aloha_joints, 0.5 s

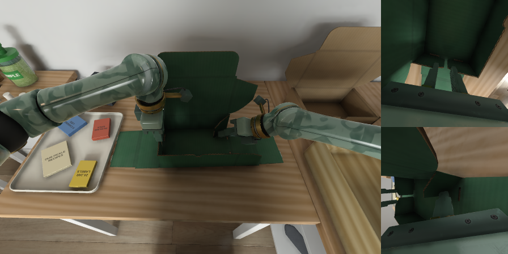R joints 71 52 -85 109 84 -38 53, 508 -107 28, 31 65 -69, 30 -76 -58, 0. L joints 79 27 -73 104 114 -124 28, 476 93 79, 4 0 -100, -100 -3 -4, 28. Torso joints 263. Base. Head 0 52. Camera 170 0 491, 62 0 -78, 0 -100 0
[1.381, 0.467, -1.281, 1.822, 1.990, -2.172, 0.486, 0.26, 1.248, 0.903, -1.485, 1.903, 1.469, -0.666, 0.928, 0.00, 0.263, 0.000, 0.000, 0.000, 0.000, 0.902]

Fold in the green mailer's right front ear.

[1.351, 0.463, -1.278, 1.797, 1.960, -2.162, 0.456, 0.29, 1.268, 0.952, -1.445, 1.691, 2.192, -0.911, 0.540, 0.00, 0.262, 0.000, 0.000, 0.000, -0.002, 0.902]
